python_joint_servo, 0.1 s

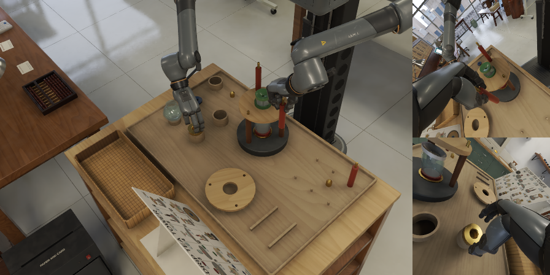R joints 73 29 -92 69 109 -31 -36, 615 39 100, 1 2 -100, 25 97 2, 71, tips 17 3 124, 28 91 125, 6 90 125, -13 40 67. L joints 62 101 -71 115 136 -61 -75, 451 317 281, 0 1 -100, -3 100 1, 11, tips 17 -32 123, 25 -61 125, 6 -59 124, -13 -42 56. Torso joints 774. Base. Camera 1092 943 1173, -33 -57 -75, -81 58 -9
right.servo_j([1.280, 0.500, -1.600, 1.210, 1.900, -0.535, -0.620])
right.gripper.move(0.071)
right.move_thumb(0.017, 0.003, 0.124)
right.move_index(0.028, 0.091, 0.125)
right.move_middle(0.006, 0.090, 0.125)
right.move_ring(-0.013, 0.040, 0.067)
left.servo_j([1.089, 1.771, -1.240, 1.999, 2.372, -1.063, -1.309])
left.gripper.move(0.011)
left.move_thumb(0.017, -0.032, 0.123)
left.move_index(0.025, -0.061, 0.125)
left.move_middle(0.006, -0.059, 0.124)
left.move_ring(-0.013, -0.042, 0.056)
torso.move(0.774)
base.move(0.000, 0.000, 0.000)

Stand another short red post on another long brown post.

right.servo_j([1.279, 0.499, -1.598, 1.208, 1.901, -0.536, -0.623])
right.gripper.move(0.072)
right.move_index(0.027, 0.091, 0.125)
right.move_middle(0.006, 0.091, 0.125)
right.move_ring(-0.013, 0.041, 0.066)
left.servo_j([1.137, 1.732, -1.205, 2.063, 2.294, -0.986, -1.053])
left.gripper.move(0.000)
left.move_thumb(0.019, -0.051, 0.116)
left.move_index(0.024, -0.050, 0.121)
left.move_middle(0.006, -0.051, 0.121)
left.move_ring(-0.013, -0.043, 0.056)
